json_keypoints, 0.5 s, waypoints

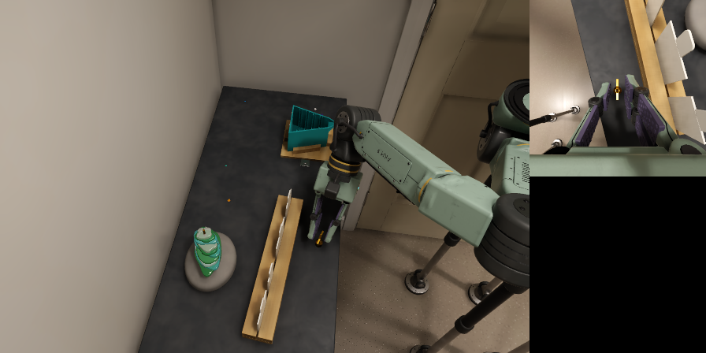R 578 155 51, 15 51 -85, 96 -27 0, 22. Camera 634 617 840, 9 -60 -80, -99 -15 0
{"arm": {"points": [560.0, 93.9, 152.9, 557.3, 161.0, 51.3, 598.0, 149.5, 51.3]}}

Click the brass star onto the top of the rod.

{"arm": {"points": [560.0, 95.1, 138.1, 557.5, 162.2, 36.4, 598.1, 150.6, 36.5]}}
